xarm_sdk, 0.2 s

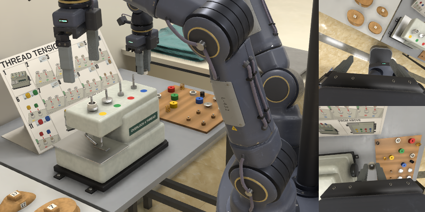R 501 -378 181, 0 0 -100, -35 -94 0, 24. L 424 222 430, 0 0 -100, 0 -100 0, 110. Base. Camera -12 1118 808, 27 -86 -43, -96 -28 -3
right.set_servo_cartesian([501.2, -378.1, 180.6, 179.9, -0.3, -20.2])
right.set_gripper_position(182)
left.set_servo_cartesian([424.2, 221.7, 430.0, -180.0, 0.1, 0.0])
left.set_gripper_position(850)
base.move(0.0, 0.0, 0.0)

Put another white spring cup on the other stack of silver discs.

right.set_servo_cartesian([503.0, -338.6, 217.7, 180.0, -0.1, -20.2])
right.set_gripper_position(106)
left.set_servo_cartesian([424.3, 221.5, 430.0, -180.0, 0.1, 0.0])
